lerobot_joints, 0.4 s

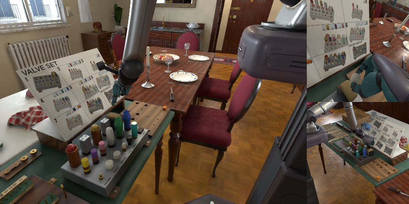R joints -6 74 0 93 52 -33 16, 605 -9 187, 30 17 -94, 53 -85 1, 11, tips 15 28 124, 15 64 125, 6 44 65, -10 42 58, -22 41 53. Torso joints 966. Base. Camera 183 541 558, 34 -81 -49, -92 -40 2
{"j1.pos": -6.0, "j2.pos": 74.0, "j3.pos": 0.1, "j4.pos": 93.5, "j5.pos": 51.8, "j6.pos": -33.2, "j7.pos": 16.2, "grip.pos": 12, "thumb_x.pos": 15.1, "thumb_y.pos": 28.2, "thumb_z.pos": 123.8, "index_x.pos": 15.1, "index_y.pos": 64.5, "index_z.pos": 125.1, "middle_x.pos": 6.5, "middle_y.pos": 44.0, "middle_z.pos": 65.0, "ring_x.pos": -9.7, "ring_y.pos": 41.7, "ring_z.pos": 58.1, "little_x.pos": -21.8, "little_y.pos": 40.9, "little_z.pos": 52.7, "t1.pos": 965.8, "forward.pos": 0.0, "left.pos": 0.0, "turn_left.pos": 0.0}

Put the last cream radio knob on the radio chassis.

{"j1.pos": -17.2, "j2.pos": 73.4, "j3.pos": 5.4, "j4.pos": 98.5, "j5.pos": 60.0, "j6.pos": -41.1, "j7.pos": 16.4, "grip.pos": 0, "thumb_x.pos": 16.2, "thumb_y.pos": 38.3, "thumb_z.pos": 121.0, "index_x.pos": 17.0, "index_y.pos": 54.2, "index_z.pos": 122.2, "middle_x.pos": 6.5, "middle_y.pos": 45.0, "middle_z.pos": 63.4, "ring_x.pos": -9.9, "ring_y.pos": 42.9, "ring_z.pos": 56.0, "little_x.pos": -22.0, "little_y.pos": 41.9, "little_z.pos": 51.6, "t1.pos": 965.8, "forward.pos": -0.1, "left.pos": -0.1, "turn_left.pos": 0.0}
